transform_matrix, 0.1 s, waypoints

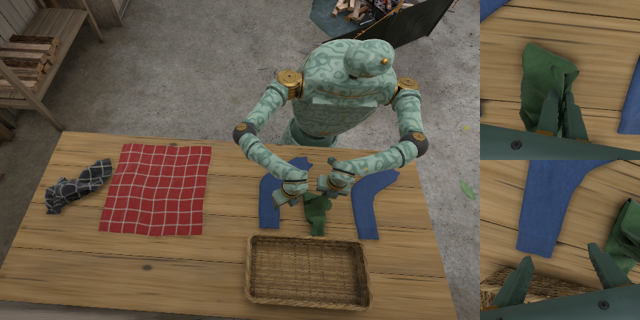R 617 -241 909, 0 -1 -100, -50 86 -1, 70. L 568 -74 887, 0 0 -100, 13 99 0, 7. Base. Camera 982 -398 1900, -48 -2 -88, -7 100 1
right matrix: -0.864 -0.503 0.002 0.617 -0.503 0.864 -0.008 -0.241 0.002 -0.008 -1.000 0.909; gripper: 0.070
left matrix: -0.991 0.133 0.005 0.568 0.133 0.991 -0.005 -0.074 -0.006 -0.004 -1.000 0.887; gripper: 0.007
base: 0.000 0.000 0.000

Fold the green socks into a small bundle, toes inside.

right matrix: -0.869 -0.494 0.009 0.616 -0.494 0.869 -0.009 -0.241 -0.004 -0.012 -1.000 0.909
left matrix: -0.983 0.183 0.004 0.557 0.183 0.983 -0.004 -0.071 -0.005 -0.003 -1.000 0.903; gripper: 0.006
